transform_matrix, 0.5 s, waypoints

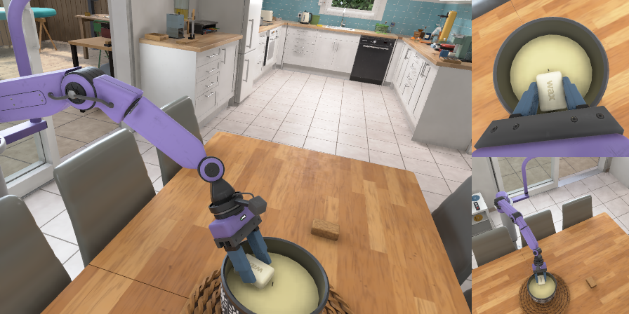R 765 -10 151, 57 -17 -81, -28 -96 0, 49. Camera 829 -464 633, -24 85 -47, 94 32 9
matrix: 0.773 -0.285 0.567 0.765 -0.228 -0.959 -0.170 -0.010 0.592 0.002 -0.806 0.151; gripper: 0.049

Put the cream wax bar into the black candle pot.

matrix: 0.773 -0.285 0.567 0.765 -0.228 -0.959 -0.171 -0.010 0.592 0.003 -0.806 0.160; gripper: 0.064
